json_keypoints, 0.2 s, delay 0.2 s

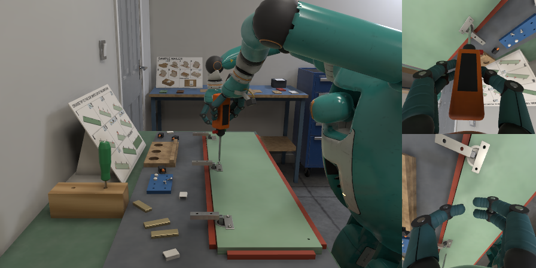R 414 -491 117, -3 1 -100, -93 -38 2, 12, tips 0 -15 129, 12 14 130, -12 14 131. L 413 -202 220, 33 -42 -85, 81 59 2, 35, tips 0 25 145, 12 -27 146, -12 -27 146. Base. Camera 498 859 461, -2 -96 -27, -100 2 1
{"right": {"points": [416.9, -492.1, 236.8, 428.5, -484.8, 116.5, 398.6, -496.9, 117.2], "thumb": [0.0, -15.1, 129.3], "index": [11.5, 14.4, 130.5], "middle": [-11.5, 14.3, 130.7]}, "left": {"points": [374.2, -151.7, 321.4, 435.7, -186.2, 220.4, 390.9, -218.8, 219.5], "thumb": [0.0, 25.4, 144.7], "index": [11.5, -27.4, 146.3], "middle": [-11.5, -26.9, 145.9]}, "base": [0.0, 0.0, 0.000]}

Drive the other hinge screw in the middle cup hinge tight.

{"right": {"points": [417.0, -492.3, 235.8, 428.6, -484.9, 115.5, 398.4, -497.2, 116.2], "thumb": [0.0, -15.4, 129.4], "index": [11.5, 14.7, 130.8], "middle": [-11.5, 14.0, 131.1]}, "left": {"points": [376.0, -190.2, 318.5, 429.4, -232.6, 217.7, 395.0, -254.0, 216.6], "thumb": [0.0, -5.5, 131.3], "index": [11.5, -0.1, 135.7], "middle": [-11.5, -1.9, 137.3]}, "base": [0.0, -0.1, 0.000]}
